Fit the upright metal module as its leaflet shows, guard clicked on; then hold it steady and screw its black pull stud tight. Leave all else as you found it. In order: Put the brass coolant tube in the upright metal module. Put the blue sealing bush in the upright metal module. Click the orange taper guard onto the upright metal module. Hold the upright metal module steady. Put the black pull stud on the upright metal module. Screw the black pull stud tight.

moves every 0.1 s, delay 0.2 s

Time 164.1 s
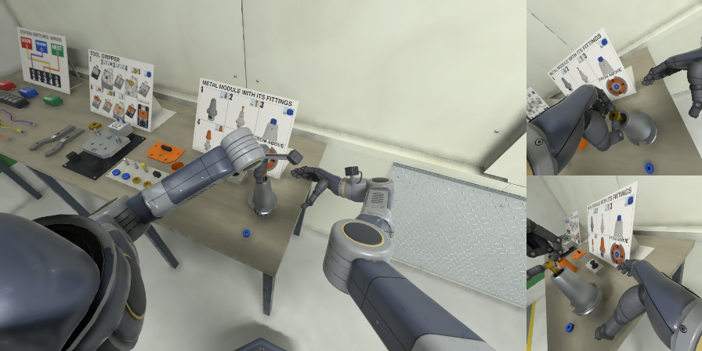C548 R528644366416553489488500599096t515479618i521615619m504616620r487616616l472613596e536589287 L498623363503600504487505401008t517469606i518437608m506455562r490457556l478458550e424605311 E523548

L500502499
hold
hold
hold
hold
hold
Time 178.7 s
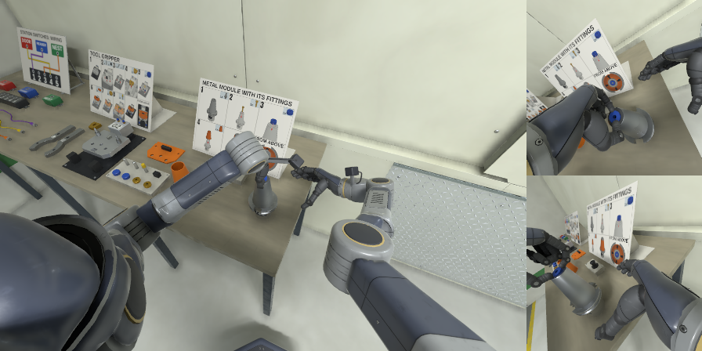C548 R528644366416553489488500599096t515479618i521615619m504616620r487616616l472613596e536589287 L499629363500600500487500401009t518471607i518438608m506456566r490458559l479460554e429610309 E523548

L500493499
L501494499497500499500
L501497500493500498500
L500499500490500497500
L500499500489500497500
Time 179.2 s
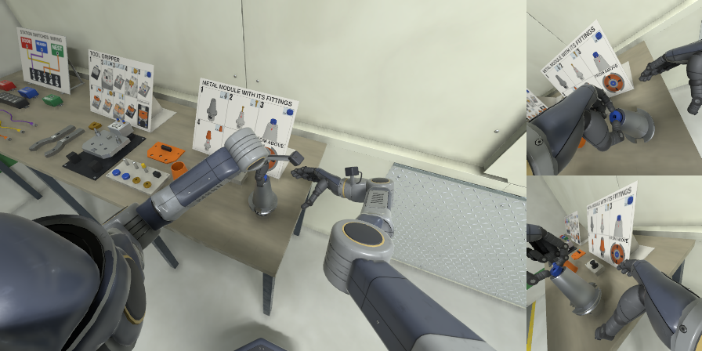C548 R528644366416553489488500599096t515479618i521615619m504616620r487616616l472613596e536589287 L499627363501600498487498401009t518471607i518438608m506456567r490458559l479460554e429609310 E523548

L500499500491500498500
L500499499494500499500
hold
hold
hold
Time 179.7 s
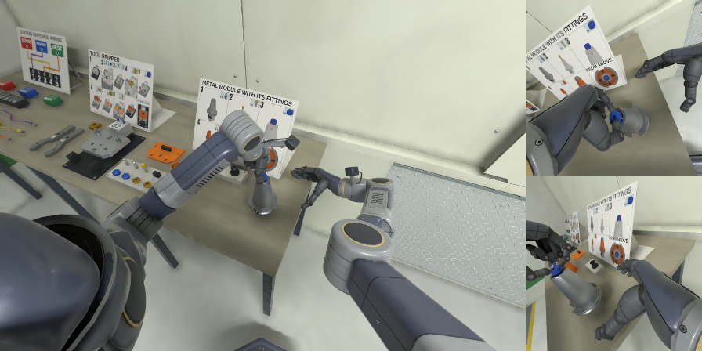C548 R528644365416553489488500599096t515479618i521615619m504616620r487616616l472613596e536589287 L499627363505598482487483402009t518471607i518438608m506456567r490458559l479460554e431607313 E523548

hold
L501500499
L501501499
L501502498
L500501498
L500501498
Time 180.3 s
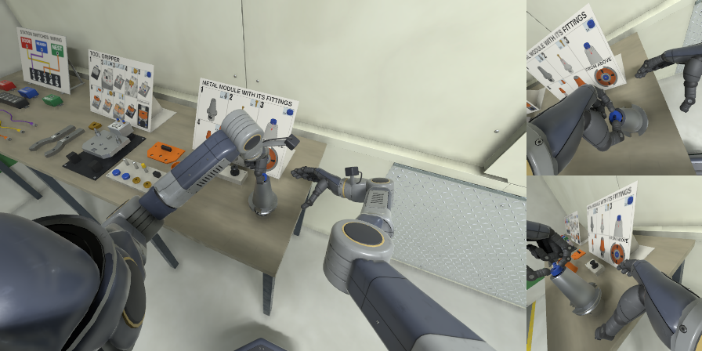C548 R528644365416553489488500599096t515479618i521615619m504616620r487616616l472613596e536589287 L499627363505598481487482403009t518471607i518438608m506456567r490458559l479460554e431607313 E523548

L500502499
hold
hold
L501501498t500497498i500505498
L500502498t500498499i500503499
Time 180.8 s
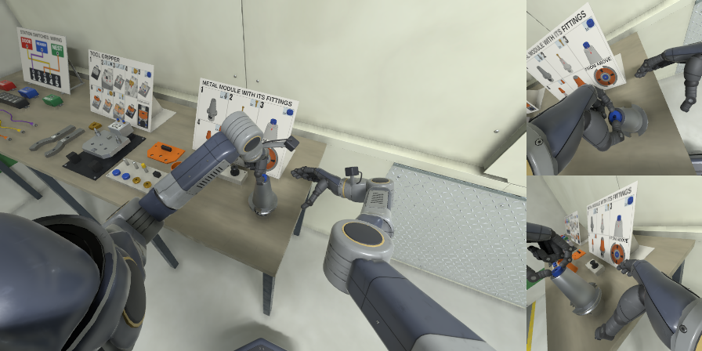C548 R528644366416553489488500599096t515479618i521615619m504616620r487616616l472613596e536589287 L499628363505598481486482403009t518471607i518438608m506456567r490458559l479460554e431608312 E523548

Lt500499500i500501500
Lt500501500i500499501
Lt500503500i500497500
Lt500504500i500496501
Lt500503500i500496501
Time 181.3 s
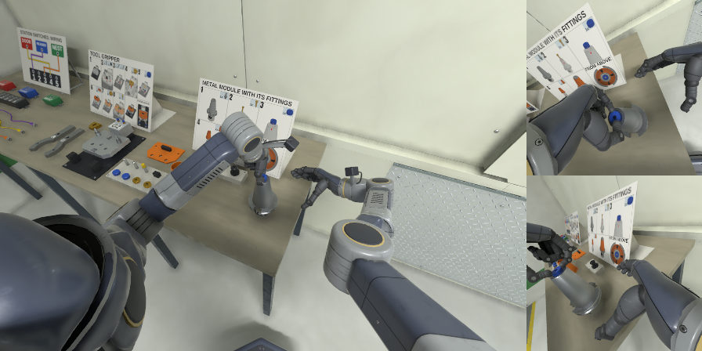C548 R528644366416553489488500599096t515479618i521615619m504616620r487616616l472613596e536589287 L499628363505598482486482403009t518471607i518438608m506456567r490458559l479460554e431608312 E523548

Lt500500499i500496501
Li499496501
L500500499t499502499i498491501m500500501r500500501l500500501
L495495502t497509501i497484501m500501504r500501503l500500502
L486491505501500500500t498509501i497483500m500501505r500502503e491494501
L473492510502500500500t499506500i499492500m500500505r500502503e483496495
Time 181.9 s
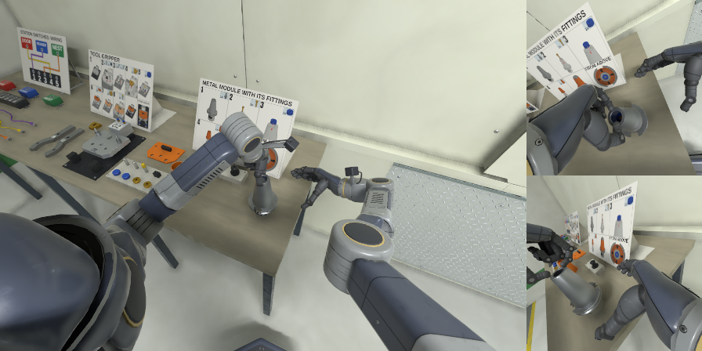C548 R528644366416553489488500599096t515479618i521615619m504616620r487616616l472613596e536589287 L499628363505598481486482403014t518474606i518434607m506456567r490458559l478460554e431608312 E523548

L461496514503501501500i500501500m500500504r500501503l500500502e479499489
L455500517503501501500e478501484
L454502518504501501500i500504500r500500502e480501483
L454503519504501501500r500500502l500500502e482501484
L454504518504500501500l501501502e484501485
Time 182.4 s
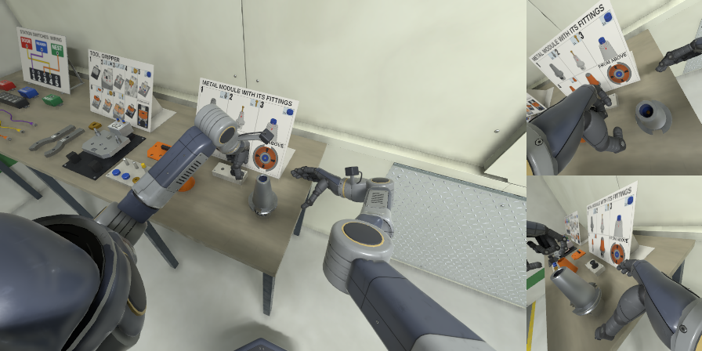C548 R527644365416553489487500599096t515479618i521615619m504616620r487616616l472613596e536589287 L482626370504599485486485402028t516483607i516422608m506457573r490460564l478460557e422607308 E523548

L454505518504500501500e486500486
L454505518504501501500e487499487
L454506518504501501500e489498489
L454507518504500501500e490498491
L454508518504500501500
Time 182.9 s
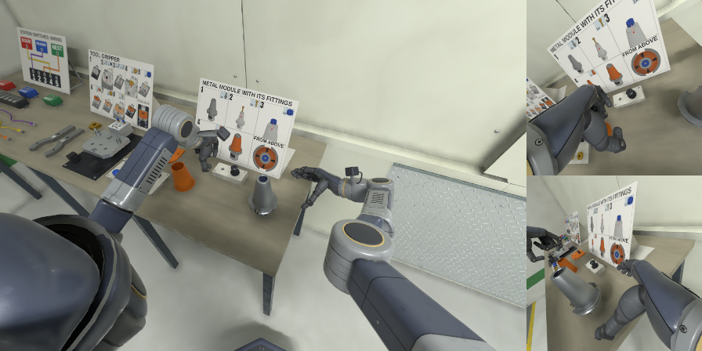C548 R528644365416553489488500599096t515479618i521615619m504616620r487616616l472613596e536589287 L459629380502600491485491402027t516483607i516424608m506457574r490460566l479461559e413607299 E523548

L455509517504500501500
L458511516504501501500
L463512514503501501500
L473513510502500501500
L484513506
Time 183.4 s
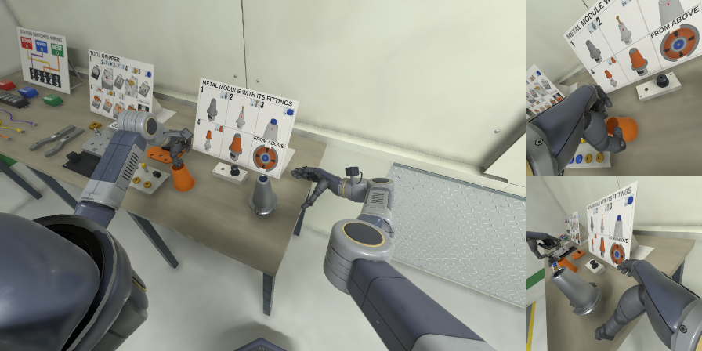C548 R528644365416553489488500599096t515479618i521615619m504616620r487616616l472613596e537589287 L432634392501600498483498401027t516483607i516424608m506457574r490460566l479461559e409606295 E523548

L493509502
L499504499
L501501498e498498500
hold
hold
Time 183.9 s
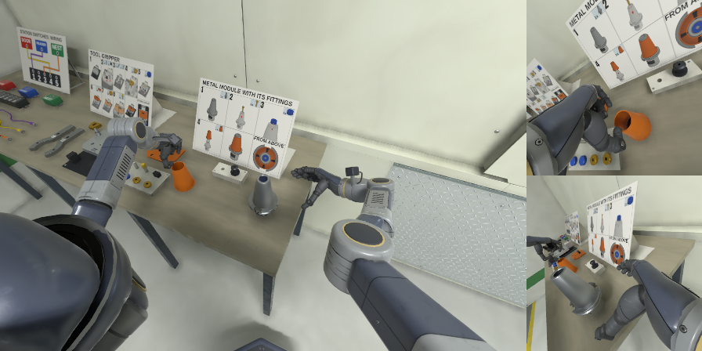C548 R528644365416553489488500599096t515479618i521615619m504616620r487616616l472613596e537589287 L423640395500600499483500401027t516483607i516424608m506457574r490460566l479461559e409606295 E523548

hold
hold
hold
L501498498
hold
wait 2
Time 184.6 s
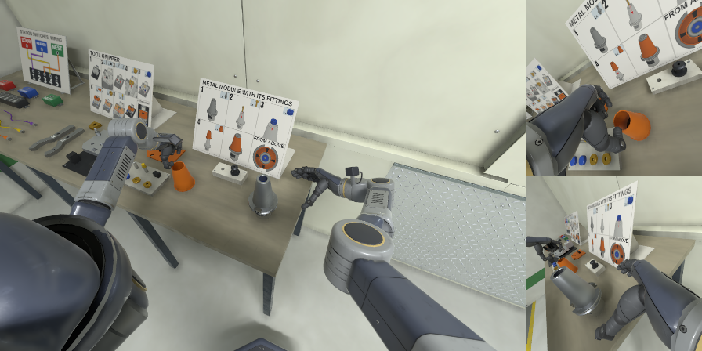C548 R528644365416553489488500599096t515479618i521615619m504616620r487616616l472613596e537589287 L424640395500600500483500401027t516483607i516424608m506457574r490460566l479461559e408606294 E523548

L501499499t500500501i500499502m500500501
Lt501504508i500493510m499499512
Lt502514515i502482516m498486535
Lt499523516i505475514m499463547
Lt497525508i507480506m501442538
Lt499516502i506490501m502455518
Lt499507498i504497499m501472502
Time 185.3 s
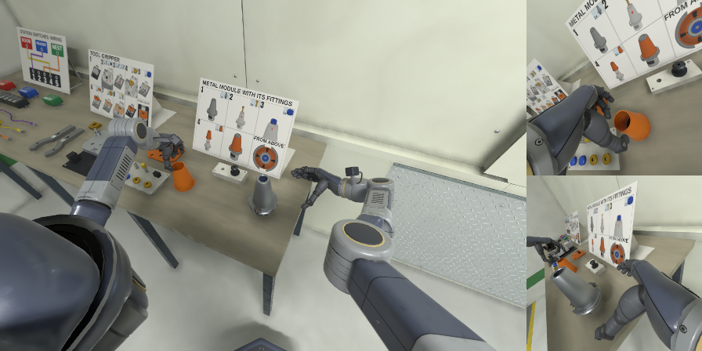C548 R528644365416553489488500599096t515479618i521615619m504616620r487616616l472613596e537589287 L424640395500600500483500401055t518496622i517405624m505446608r490460566l479461559e408606295 E523548

Lt500503499m500488499
hold
Lt500501500i500499500
Lt500494501i500504501m500504500
L500505499t500489501i500510501m500506500
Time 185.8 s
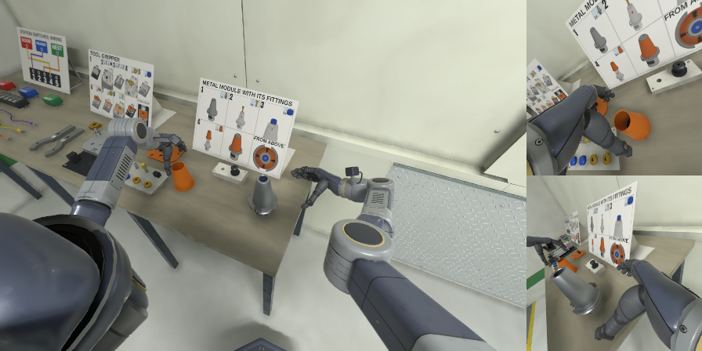C548 R528644365416553489488500599096t515479618i521615619m504616620r487616616l472613596e537589287 L424640395500600500483500401096t515512623i524395624m506394625r490460566l479461559e408606295 E523548

L498513500t500490501i500508501
L499518500t500492500i500506500m500506500
L500519499t500493500i500506500m500506500
L500517498t500493500m500506500
L501513498t500493500i500506500m500506500
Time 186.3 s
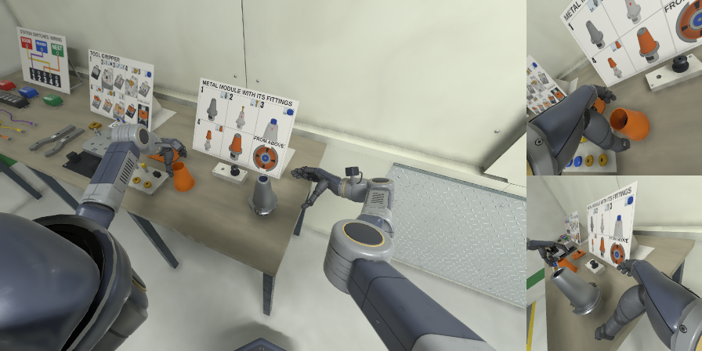C548 R528644365416553489488500599096t515479618i521615619m504616620r487616616l472613596e537589287 L423647396500600499483499401082t515501624i524404625m506402625r490460566l479461559e409607294 E523548

L501507499t500493500i500506500m500505500
Lt500494500i500506500m500505500
Lt500494500i500506500m500505500
Lt500495500i500506500m500505500
Lt500496500i500505500m501505500
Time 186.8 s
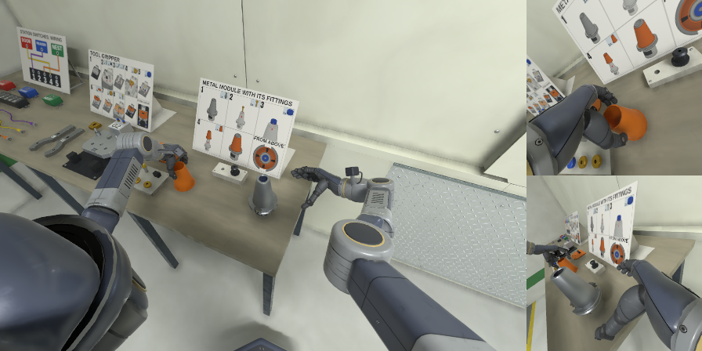C548 R528644365416553489488500599096t515479618i521615619m504616620r487616616l472613596e537589287 L423652396500600500483500401063t515490624i524414625m506410625r490460566l479461559e411609293 E523548

Lt500496500i500505500m501505500
Li500505500m500505500
Lt500496500i500505500m500505500
Lt500501500i499500500m500505500
Li500499500m500505500
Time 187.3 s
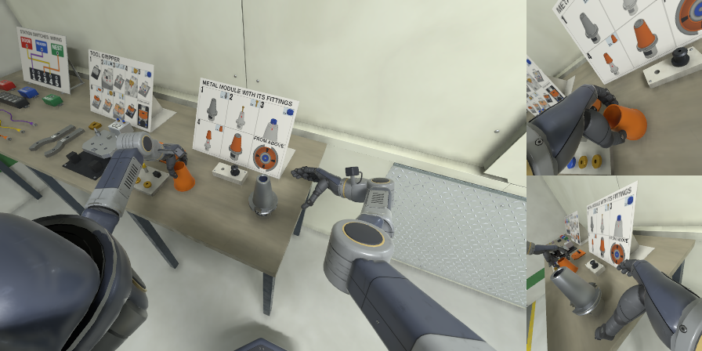C548 R528644365416553489488500599096t515479618i521615619m504616620r487616616l472613596e537589287 L423652396500600500483500401051t515486624i524421625m506418625r490460566l479461559e411609293 E523548

Lm500501500
Lt501488499i500506499m500503499r500499499
Lt502474496i499513499m500509498r500500497l500500498
Lt503464491i498518497m499515496
Lm499516496r500500497l501500497
Lt502466490i498519496m499517495r500500497
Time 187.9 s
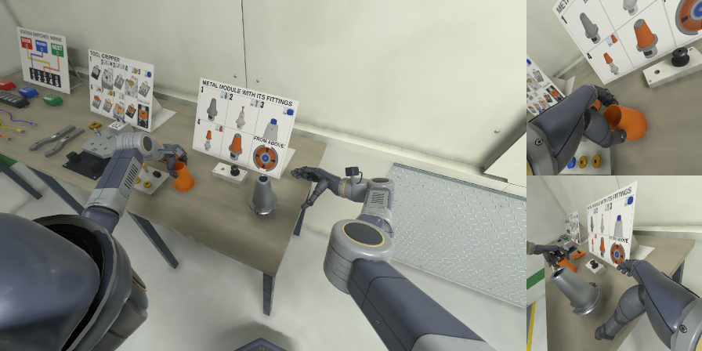C548 R528644365416553489488500599096t515479618i521615619m504616620r487616616l472613596e537589287 L423652396500600500483500401048t515485624i524422625m506421625r491460565l479461559e411609293 E523548

Ll501500498
Lr499500497l500500498
hold
Lr500500497l500500498
hold
Lr500499498l500499498
hold
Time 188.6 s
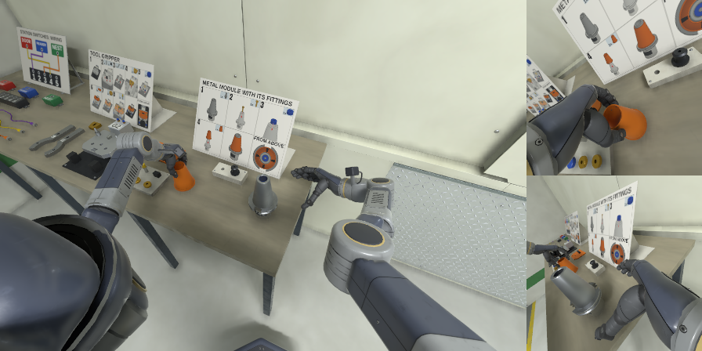C548 R528644366416553489488500599096t515479618i521615619m504616620r487616616l472613596e537589287 L423652396500600500483500401046t515483624i524422625m506422625r490460559l479460554e411609293 E523548

hold
L501488498r500499499l500499499
L502475498
L506462497e491488505
L511454494r499499499l500499499
L518452491500499500500
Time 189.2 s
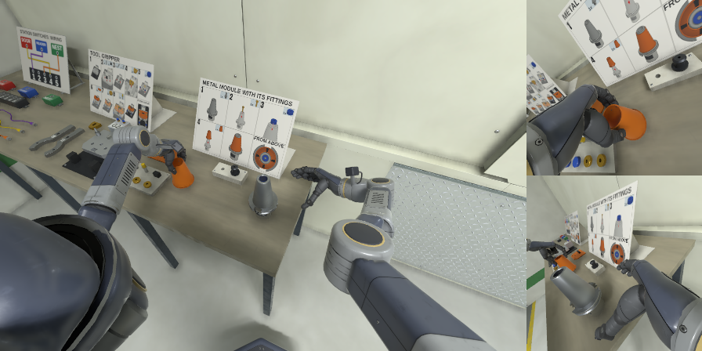C548 R528644365416553489488500599096t515479618i521615619m504616620r487616616l472613596e537589287 L423647395500600500483500401046t515483624i524422625m506422625r490459557l478459552e410608294 E523548

L524455488
L530459486r500498499
L533462485e498489511
L537466484e500488513
L540470482500499500500e503490515
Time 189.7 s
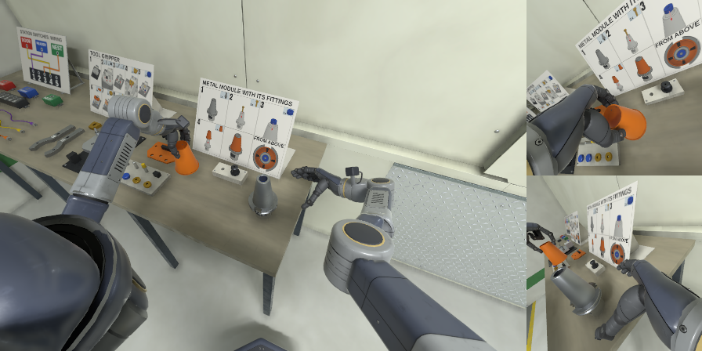C548 R528644365416553489488500599096t515479618i521615619m504616620r487616616l472613596e537589287 L436621390500600500484500401046t515483624i524422625m506422625r490457556l478458551e407603297 E523548

L542474481e506492516
L543476481e509491518
L545479480e511491520
L545482480e514491521
L546485480e517491522
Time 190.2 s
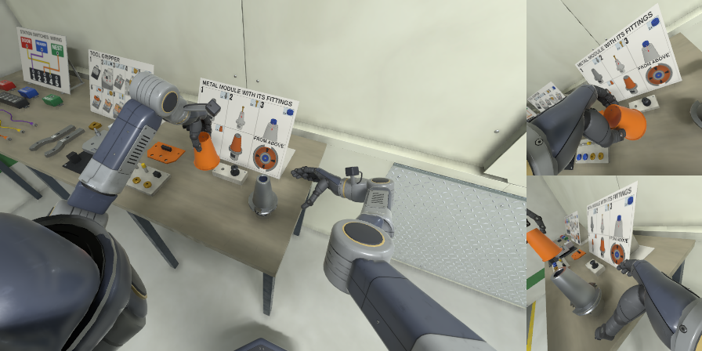C548 R528644366416553489487500599096t515479618i521615619m504616620r487616616l472613596e537589287 L458606381500600500486500401046t515483624i524422625m506422625r490457556l478458551e409598305 E523548

L547487479500499500500e520490523
L547490478e523491524
L547492479e526492523
L545496480e527494520
L540500482e527496516
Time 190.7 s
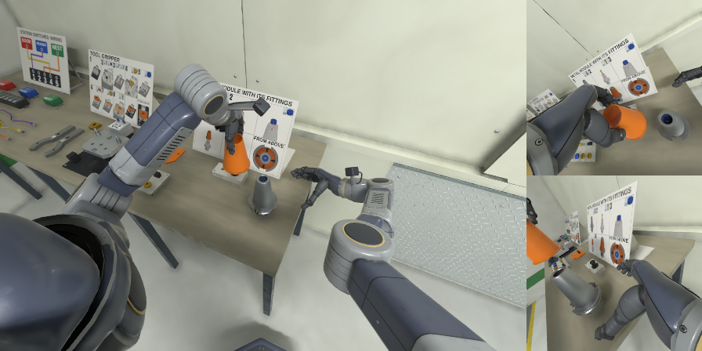C548 R528644365416553489488500599096t515479618i521615619m504616620r487616616l472613596e536589287 L483600370500600501487501401046t515483624i524422625m506422625r490457556l478458551e418593316 E523548

L530504486e520500510
L520508490e513501505
L510508494499500499500e506504500
L503504497
L500502499
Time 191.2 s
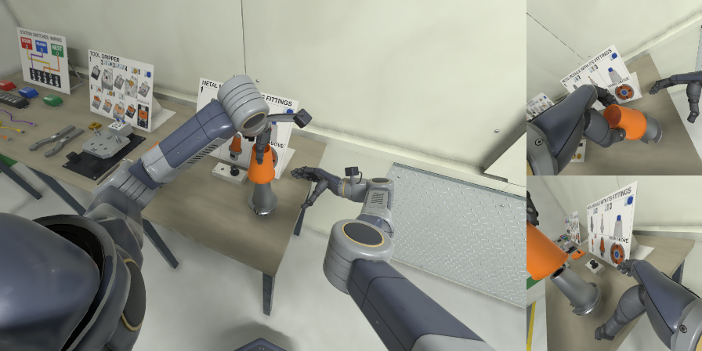C548 R527644365416553489488500599096t515479618i521615619m504616620r487616616l472613596e536589287 L499602363500600500486500401046t515483624i524422625m506422625r490457556l478458551e430591323 E523548

hold
hold
hold
L500510498
L500523497
L501534497
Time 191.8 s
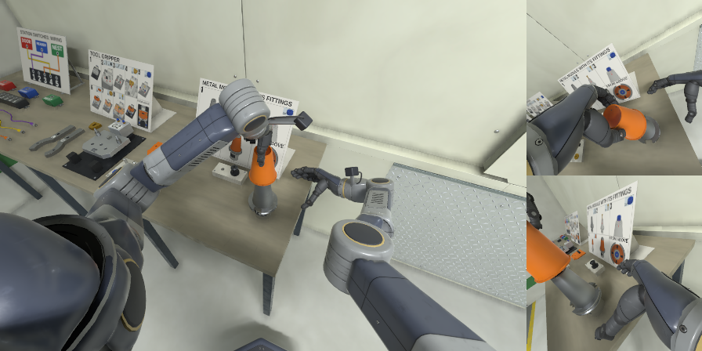C548 R528644365416553489488500599096t515479618i521615619m504616620r487616616l472613596e536589287 L500603363500600499487500401046t515483624i524422625m506422625r490457556l478458551e430593323 E523548

L501540497e494522482
L501540498e494519483
L501535498e496517484
L500525498e498512488
L500517499e498508492
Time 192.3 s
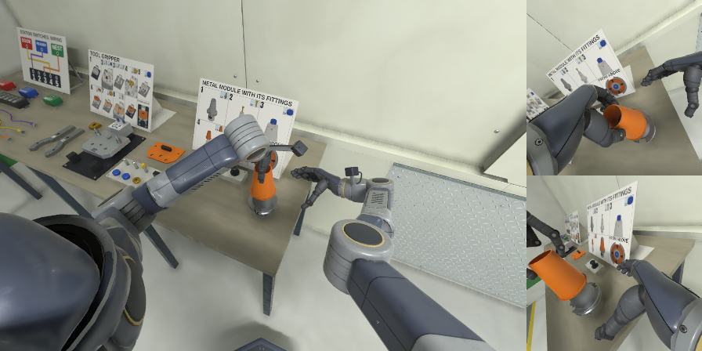C548 R528644365416553489488500599096t515479618i521615619m504616620r487616616l472613596e536589287 L500621362500600499486499401046t515483624i524422625m506422625r490457556l478458551e427603315 E523548

L501512499
L500510499
L500510498
L501509498
L501510498
